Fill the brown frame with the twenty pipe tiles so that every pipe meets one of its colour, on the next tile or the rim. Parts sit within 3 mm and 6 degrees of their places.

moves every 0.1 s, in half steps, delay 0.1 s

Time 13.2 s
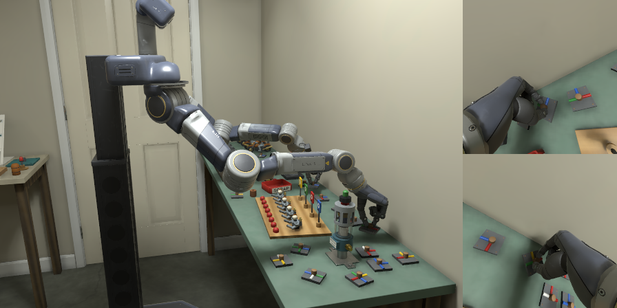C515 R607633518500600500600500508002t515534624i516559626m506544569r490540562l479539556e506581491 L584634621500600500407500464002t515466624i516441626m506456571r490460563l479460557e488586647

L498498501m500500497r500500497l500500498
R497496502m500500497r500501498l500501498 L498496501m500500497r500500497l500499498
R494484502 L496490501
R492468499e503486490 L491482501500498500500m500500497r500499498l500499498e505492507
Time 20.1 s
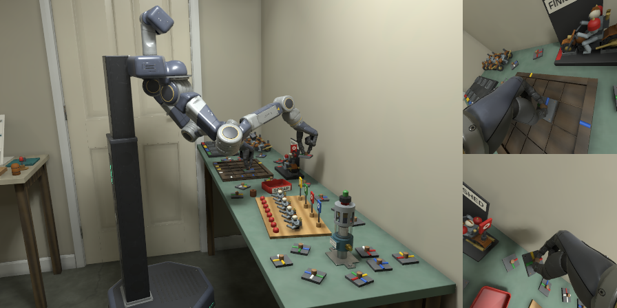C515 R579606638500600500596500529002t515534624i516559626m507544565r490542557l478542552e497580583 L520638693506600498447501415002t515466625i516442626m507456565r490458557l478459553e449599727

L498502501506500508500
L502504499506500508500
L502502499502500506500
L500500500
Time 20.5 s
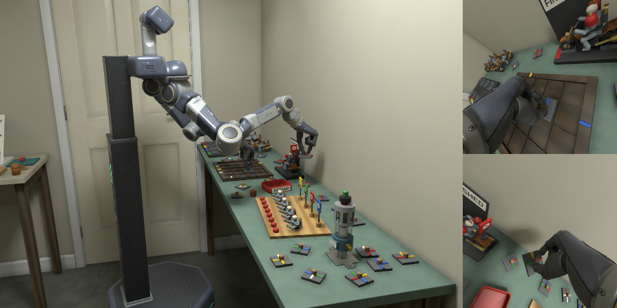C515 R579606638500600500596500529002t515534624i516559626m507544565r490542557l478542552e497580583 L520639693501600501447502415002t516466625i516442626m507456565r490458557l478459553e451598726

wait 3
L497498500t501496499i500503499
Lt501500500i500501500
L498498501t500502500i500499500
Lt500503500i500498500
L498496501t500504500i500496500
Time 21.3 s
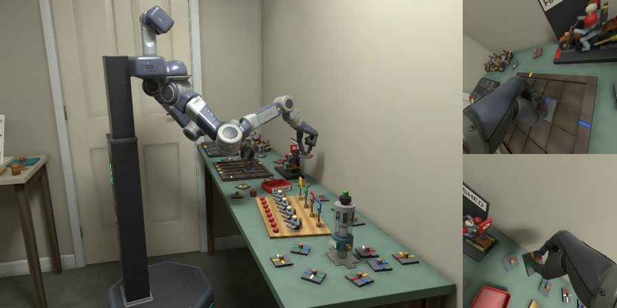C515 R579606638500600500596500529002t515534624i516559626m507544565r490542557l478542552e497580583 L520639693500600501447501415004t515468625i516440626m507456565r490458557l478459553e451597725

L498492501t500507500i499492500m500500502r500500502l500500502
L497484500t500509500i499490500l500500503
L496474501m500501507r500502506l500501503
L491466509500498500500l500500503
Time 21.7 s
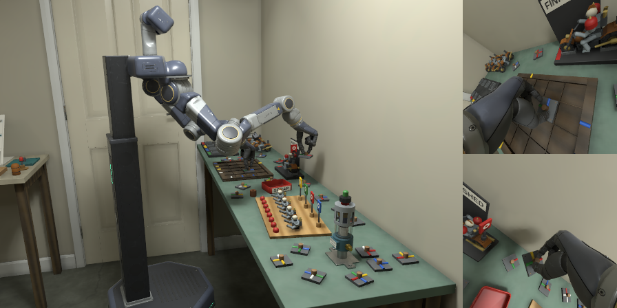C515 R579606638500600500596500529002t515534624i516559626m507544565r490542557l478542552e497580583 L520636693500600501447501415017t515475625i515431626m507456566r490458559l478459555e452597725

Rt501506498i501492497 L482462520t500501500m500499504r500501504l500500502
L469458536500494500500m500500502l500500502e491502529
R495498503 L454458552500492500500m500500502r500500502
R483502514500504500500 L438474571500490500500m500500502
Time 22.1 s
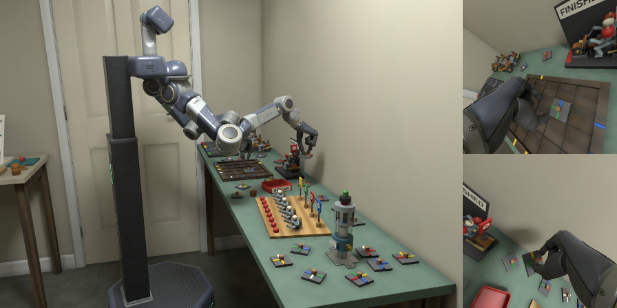C515 R579606638500600500596500529003t515533624i516558625m507544565r490542557l478542552e497580583 L516628698500600501450501414020t515478625i515429626m507457572r490459564l478460557e451597729

R467506526500510500500 L425492585500488500500m500500502r500500502l501501502e423542530
R450512540499518498500 L421500590501488502500e402550510
R435520553500522497500 L421500590501486502500e400544500
R419524569500528497500 L421500590500486500500e399536496
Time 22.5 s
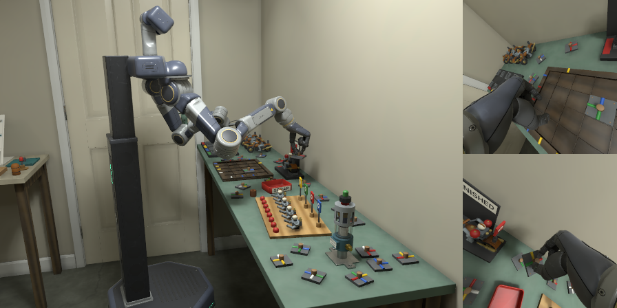C515 R571608645501600500598499519003t515533624i516558625m507544565r490542557l478542552e495583584 L500625717500600500457500410020t515478625i515429626m507457574r490459566l479461559e434606735

R411528582499532498500 L421500590502488499500
R415530592499534498500 L421500590503488500500
R422530597500532500500e518518578 L423502589501486502500
R432530605500530500500e527506591 L423502589501486502500
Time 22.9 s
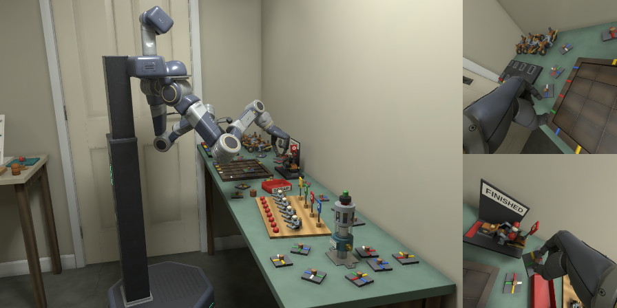C515 R553615664502600500600498495003t515533624i516558625m507544565r490542557l478542552e494591595 L483625737500600500466500406020t515478625i515429626m507457574r490459566l479461560e411613730

R442530612499530498500e530498608 L423500589501486502500
R447530616499530498500e524492620 L423500589502488499500
R448528617499530498500e512488628 L421500590502488499500
R445530620502530499500e500482632 L420500588501486502500
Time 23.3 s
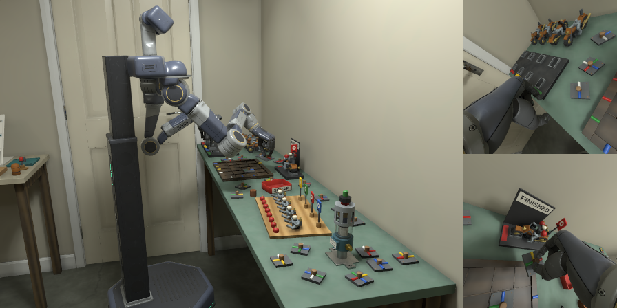C515 R541622688503600498596497472003t515533624i516558625m507544565r490542557l478542552e500592618 L466625756500600500476500403020t515478625i515429626m507457574r490459566l479461560e397613708

R447532619502530499500e489476633 L424502586501486502500
R453534604499526498500e477476619 L434504576502490499500
R461534584500522500500e471476601 L445504561502492499500
R472534561502518499500 L458506544500492500500
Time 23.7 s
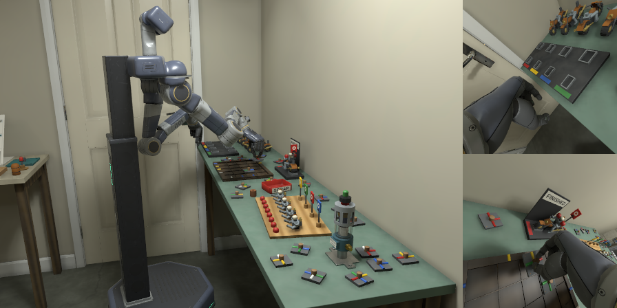C515 R531630712503600497588496452003t515533624i516558625m507544565r490542557l478542552e498587647 L451626775500600500485500401020t515478625i515429626m507457574r490459566l479461560e398612700

R480532541502514499500 L472510530
R489520520 L485508513503498500500
hold
L500498497
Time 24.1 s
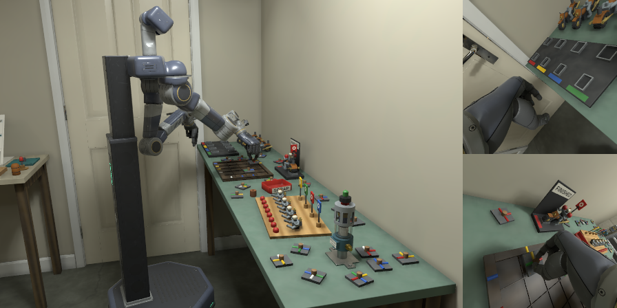C515 R527635721503600497583496445003t515533624i516558625m507544565r490542557l478542552e492584660 L446628781500600500488500401020t515478625i515429626m507457574r490459566l479461560e399612699

L500498497500500500500
hold
hold
hold
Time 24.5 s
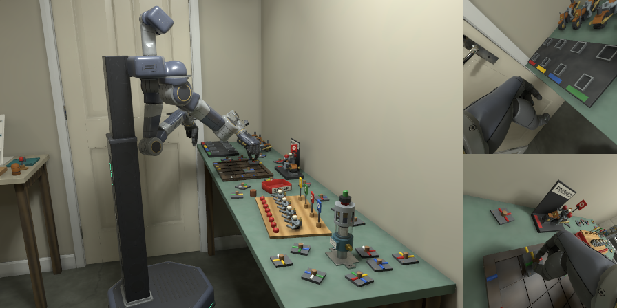C515 R527635720503600497583496445003t515533624i516558625m507544565r490542557l478542552e492584659 L446628780500600500488500401020t515478625i515429626m507457574r490459566l479461560e399612699

L499498496
R499500496 L501498494
hold
hold
hold
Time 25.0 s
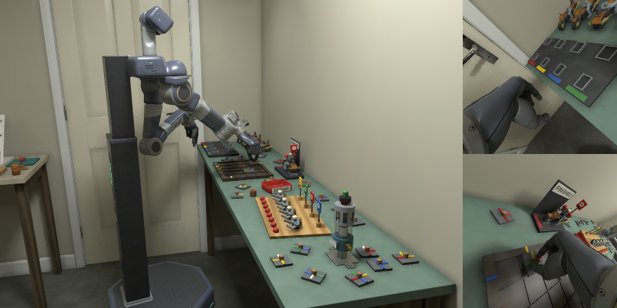C515 R528636720503600497583496445003t515533624i516558625m507544565r490542557l478542552e492584659 L446628780500600500488500401020t515478625i515429626m507457574r490459566l479461560e399612699

R502500499502502503500
R504502502503504508500
R503506500506502513500
R502510499509500513500
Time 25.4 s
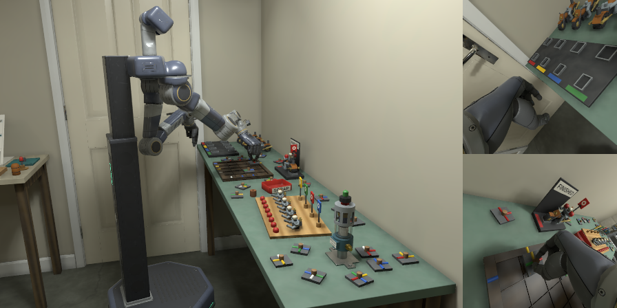C515 R528636721499600499583500444003t515533624i516558625m507544565r490542557l478542552e492583660 L446628780500600500488500401020t515478625i515429626m507457574r490459566l479461560e399612699

R500508497506500508500
R500506497
R502504496i501494498
R504502495
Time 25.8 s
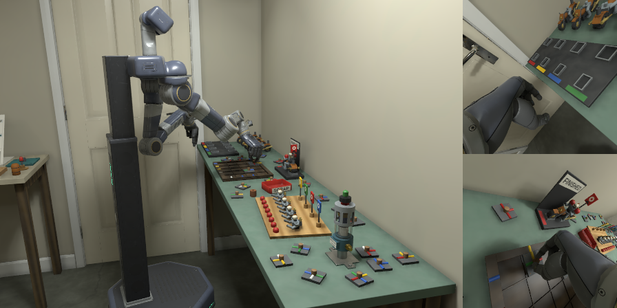C515 R528638721494600502582506444003t515533624i516558625m507544565r490542557l478542552e493584658 L446628780500600500488500401020t515478625i515429626m507457574r490459566l479461560e399612699

R501500494497500495500
R498502497496500491500
R497502500496500491500
R496502501495500493500
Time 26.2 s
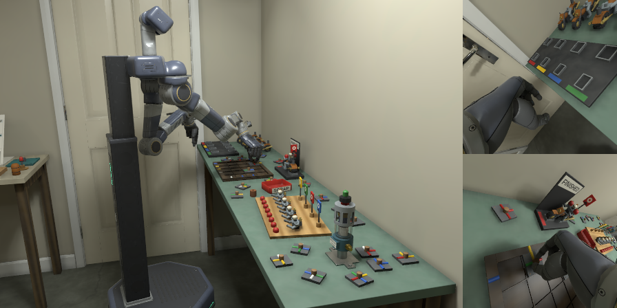C515 R528639721498600500583502444003t515533624i516557625m507544565r490542557l478542552e492584659 L446628780500600500488500401020t515478625i515429626m507457574r490459566l479461560e399612699

hold
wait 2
R498498497t500504499i500497499
Rt500501500i500500501
R499498498t500498500i500501500
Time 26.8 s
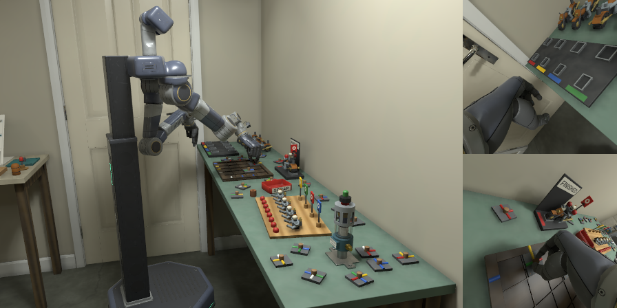C515 R528639721500600498583499444003t515533624i516558625m507544565r490542557l478542552e492584660 L446628780500600500488500401020t515478625i515429626m507457574r490459566l479461560e399612699

Rt500497500i500503500
R499496498t500496500i500504499
R499492498t500492500i499509500m500500502r500500502l500500501
R499482498i499510500m500501504l501498503
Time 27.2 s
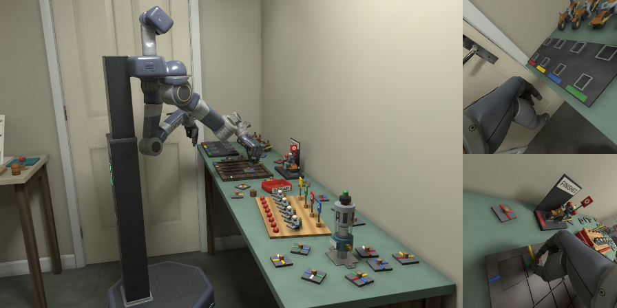C515 R528638721500600498583499444009t515529624i516561625m506544565r490542557l478542552e492584660 L446628780500600500488500401020t515478625i515429626m507457574r490459566l479461560e399612699

R499474496m500500504r500498506l500499503
R499466491m500500504l501498505
R500458486500498500500r500500504
R504442475500494500500t500499500i500501500m500500502r500500502l501499504
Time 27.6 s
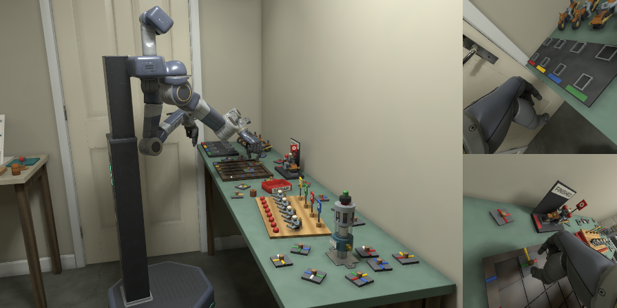C515 R528632720500600498583499444019t515523624i515570625m507544570r490540563l478540556e493583659 L446628780500600500488500401020t515478625i515429626m507457574r490459566l479461560e399612699

R506430459500490500500m500500502r500500502l500500502e532496458
R510444424500484500500m500500502e535514421
R514468392500476500500m500500502r500500501e525536387
R515488376500472500500r500500501e511544370
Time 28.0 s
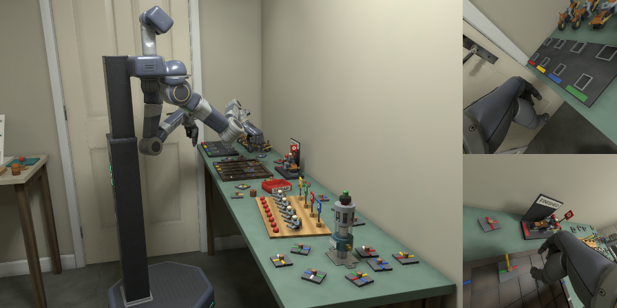C515 R530620708500600499588499453020t515523624i515571625m507544572r490540565l478539559e499584648 L446628780500600500488500401020t515478625i515429626m507457574r490459566l479461560e399612699

R515498376500472500500m500500502e494540367
R515500379498472501500e478534369
R515500379498472501500e464528369
R515500379500472500500e448524370
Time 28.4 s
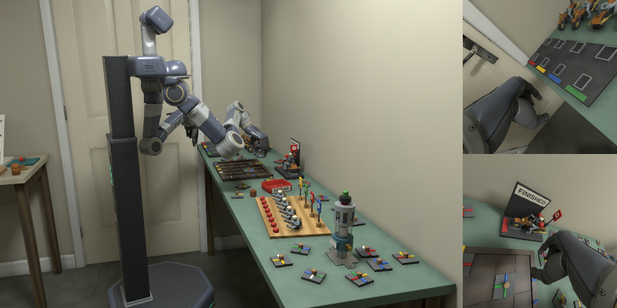C515 R534619680500600499596500474020t515523624i515571625m507544574r490540566l478539559e498593619 L446628780500600500488500401020t515478625i515429626m507457574r490459566l479461560e399612699

R517500378500472500500e433520378
R517498378500472500500e422512386
R515498379500472500500e414502396
R513500393500476500500e423492415
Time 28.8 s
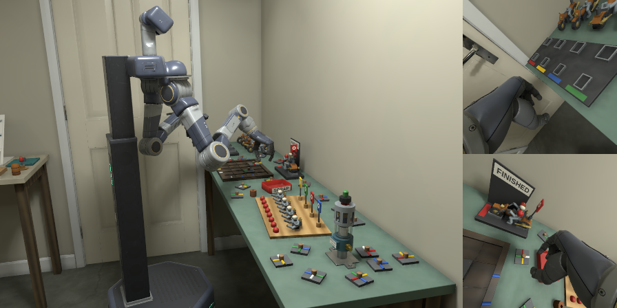C515 R537619654501600500600499496020t515523624i515571625m507544574r490540566l478539559e483598591 L446628780500600500488500401020t515478625i515429626m507457574r490459566l479461560e399612699

R511500411498482501500e439490438
R510498434498486501500e456490458
R506498454500490500500e469490470
R503500476
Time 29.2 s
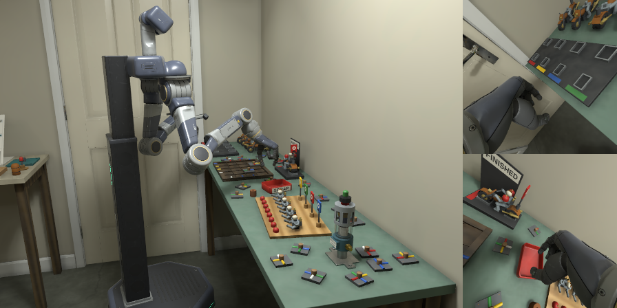C515 R540619637500600500600500510020t515523624i515571625m507544574r490540566l478539559e469596577 L446628780500600500488500401020t515478625i515429626m507457574r490459566l479461560e399612699

hold
R497498500500500500500
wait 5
R498500501
hold
R498498501
hold
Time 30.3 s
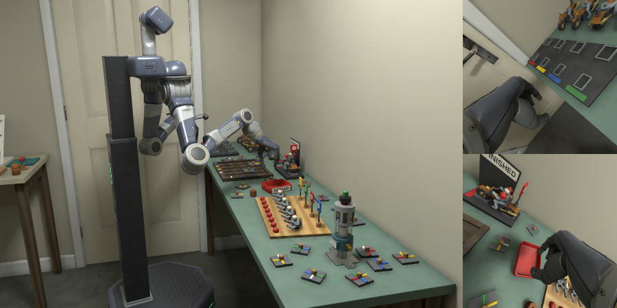C515 R540619635500600500599500511020t515523624i515571625m507544574r490540566l478539559e466596575 L446628780500600500488500401020t515478625i515429626m507457574r490459566l479461560e399612699

hold
B500497499
B499490496
B498480492
B497469488
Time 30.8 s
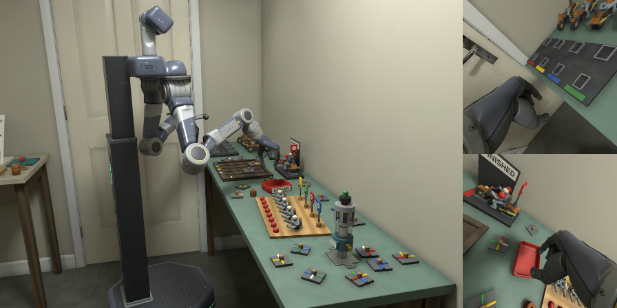C515 R540619633501600500599500510020t515523624i515571625m507544574r490540566l478539559e467595573 L447628779500600500488500401020t515478625i515429626m507457574r490459566l479461560e400612698

B496459485
B494451482
B494445479
B493441477
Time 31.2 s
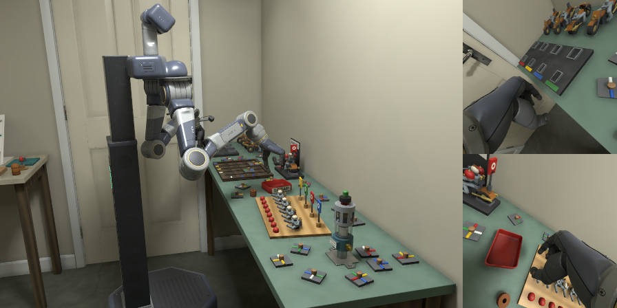C515 R544619610500600500600500506020t515523624i515571625m507544574r490540566l478539559e467595554 L458628760500600500483500401020t515478625i515429626m507457574r490459566l479461560e406612681

B493439477
B493438477
B493439477
B493443477
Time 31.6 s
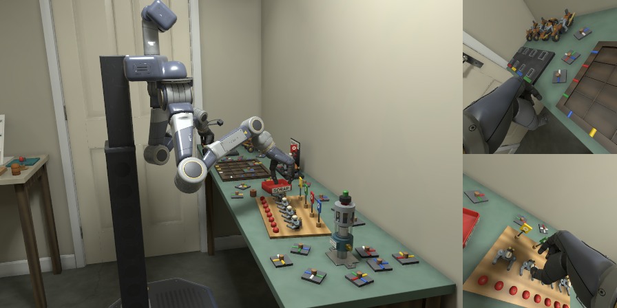C515 R547619574500600500600500499020t515523624i515571625m507544574r490540566l478539559e467595523 L472628729500600500476500403020t515478625i515429626m507457574r490459566l479461560e416612655

B494448479
B496455483
B496463486
B497473489
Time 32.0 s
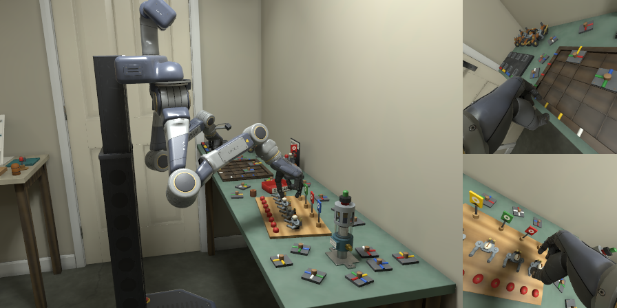C515 R548619542500600500600500492020t515523624i515571625m507544574r490540566l478539559e465596497 L483627702500600500470500405020t515478625i515429626m507457574r490459566l479461560e422612632

B498483493
hold
hold
hold
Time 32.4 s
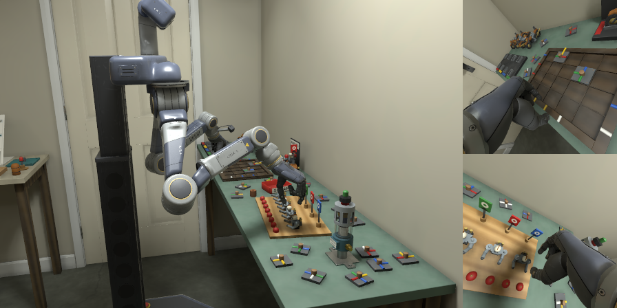C515 R548619531500600500599500490020t515523624i515571625m507544574r490540566l478539559e464596488 L486627692500600501468500405020t515478625i515429626m507457574r490459566l479461560e424612624

hold
hold
hold
hold
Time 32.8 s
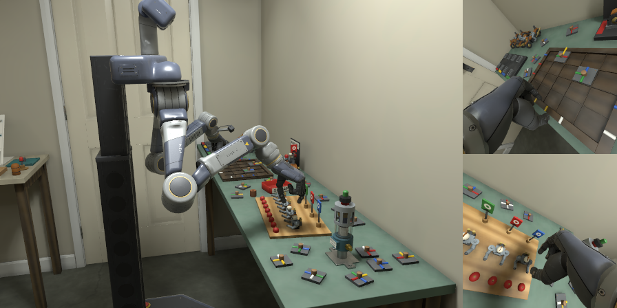C515 R548619532500600500599500490020t515523624i515571625m507544574r490540566l478539559e464596488 L486628693500600500468500405020t515478625i515429626m507457574r490459566l479461560e424612624

hold
hold
R498500484 L514494492500508500500
R498502462500498500500 L531488481500518500500
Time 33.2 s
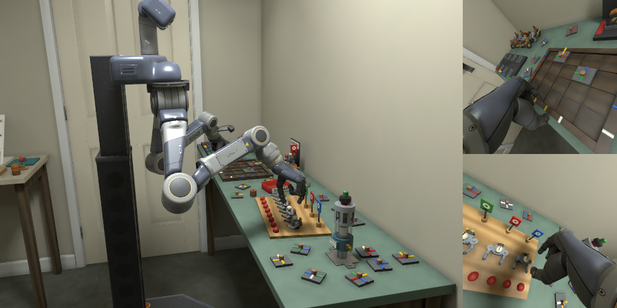C515 R548619532500600500599500490020t515523624i515571625m507544574r490540566l478539559e464595488 L486628693500600500468500405020t515478625i515429626m507457574r490459566l479461560e424612624

R498506442 L548490471500530500500
R500512427500496500500 L566494461500538500500
R501520404499494498500e449480477 L585496450500548500500
R502524388497494500500e449474473 L599498442499558498500
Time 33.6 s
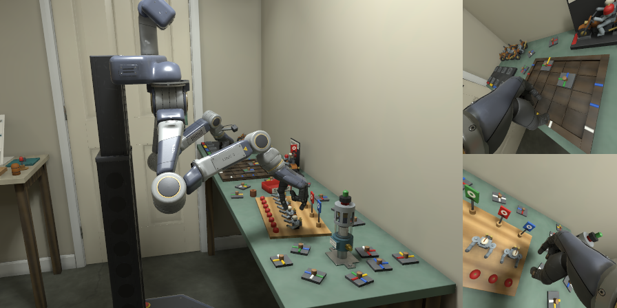C515 R548621520500600500600500492020t515523624i515571625m507544574r490540566l478539559e456594485 L497626687499600500449500414020t515478625i515429626m507457574r490459566l479461560e425613630

R502524381498494501500e458472476 L605500440499560498500
R503522383500494500500e469472478 L607498439499560498500
R511514384500494500500e487468475 L605498438499562498500
R520506386500492500500e509466471 L604500439499560498500
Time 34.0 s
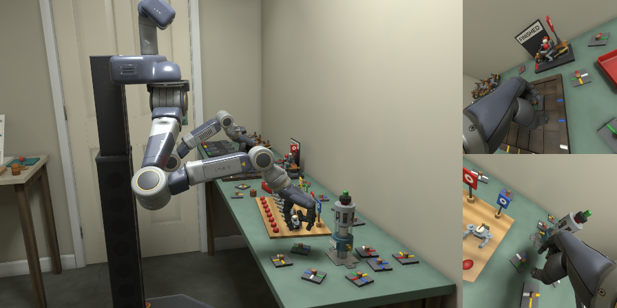C515 R549627494500600499600500497020t515523624i515571625m507544574r490540566l478539559e447588480 L520626673499600500417500445020t515478625i515429626m507457574r490459566l479461560e432614646

R534500395500490500500e531464471 L591508448499552498500
R548498405500488500500e551466476 L573520458499542498500
R570504426499484498500e578468482 L552530470498530497500
R585512447499482498500 L532534482498520497500
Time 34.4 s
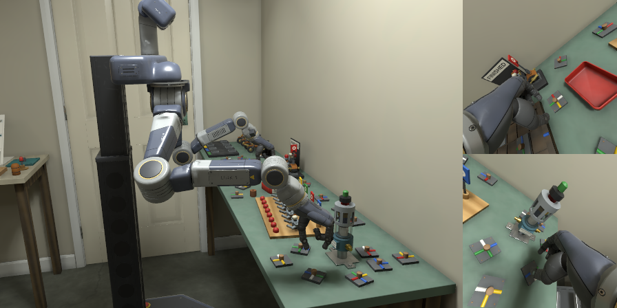C515 R556627470499600500600501504020t515523624i515571625m507544574r490540566l478539559e454580474 L540628661499600501402499482020t515478625i515429626m507457574r490459566l479461560e445610660

R586516469500484500500 L514522492
R578518486500486500500 L503506500499502498500
R559516497499488498500
R539512499499492498500
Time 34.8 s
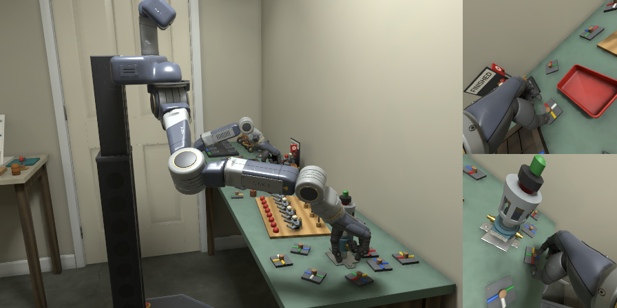C515 R575631461499600500599501516020t515523624i515571625m507544574r490540566l478539559e476575474 L545633658500600500400500491020t515478625i515429626m507457574r490459566l479461560e446610661

R519504499
R504500502
hold
hold
